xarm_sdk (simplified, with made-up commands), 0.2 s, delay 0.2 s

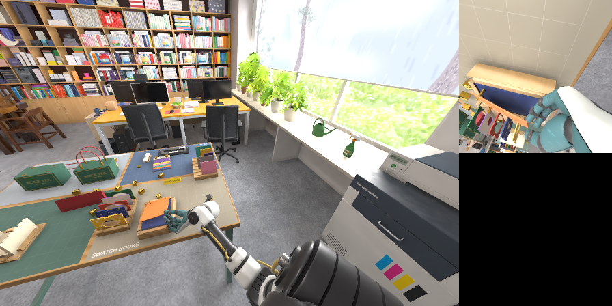R 564 -183 98, 85 51 11, 0 20 -98, 9, tips 15 34 125, 24 58 125, 7 57 126, -10 41 61, -22 40 55. Base. Head -46 32. Camera 56 -67 712, 59 -60 -54, -72 -70 0
arm.set_servo_cartesian([563.7, -182.6, 97.9, -83.9, 9.8, -57.8])
arm.set_gripper_position(75)
arm.move_thumb(15.3, 34.3, 125.0)
arm.move_index(24.4, 58.4, 125.5)
arm.move_middle(6.6, 57.2, 125.6)
arm.move_ring(-9.9, 40.6, 61.2)
arm.move_little(-21.6, 40.1, 55.1)
base.move(0.0, 0.0, 0.0)
head.move(-45.8, 32.3)

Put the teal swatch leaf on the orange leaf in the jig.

arm.set_servo_cartesian([559.7, -250.1, 130.8, -89.6, -2.8, -56.5])
arm.set_gripper_position(123)
arm.move_thumb(15.3, 32.2, 125.2)
arm.move_index(23.4, 61.0, 125.2)
arm.move_middle(6.6, 61.3, 125.0)
arm.move_ring(-9.9, 40.6, 64.0)
arm.move_little(-21.5, 39.3, 59.0)
base.move(0.0, -0.2, 0.0)
head.move(-45.6, 32.3)
